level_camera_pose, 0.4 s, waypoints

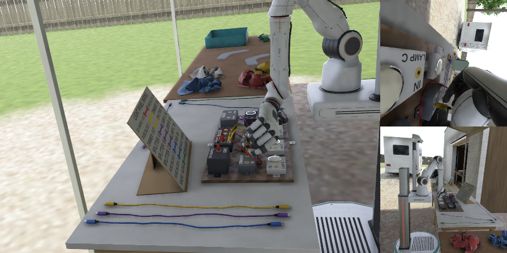R 130 625 1318, -81 55 -22, 26 0 -97, 5, tips 24 48 155, 25 86 157, 9 62 100, -14 57 92, -31 56 83. Base. Camera 687, -4 36 93, 99 11 0
R533656579419555478526500403005t500500500i500500500m500500500r500500500l500500500 B500500500

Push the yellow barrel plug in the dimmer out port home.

R531656579419555478526500403005i500499500m499500504r500500502l501500501
